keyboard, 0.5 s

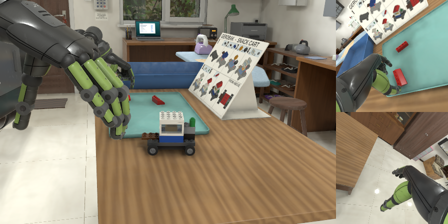R -112 133 366, 1 100 0, 100 -1 -4, 96, tips 15 -12 123, 21 106 124, 4 106 125, -13 107 122, -28 104 102. L -180 317 1299, 0 100 -1, -94 0 -35, 46, tips 15 -5 124, 15 -88 125, 6 -44 75, -10 -40 66, -21 -39 60. Base. Camera 1180, 1 31 95, 100 -2 0

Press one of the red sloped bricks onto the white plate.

L> d2 f4 x1
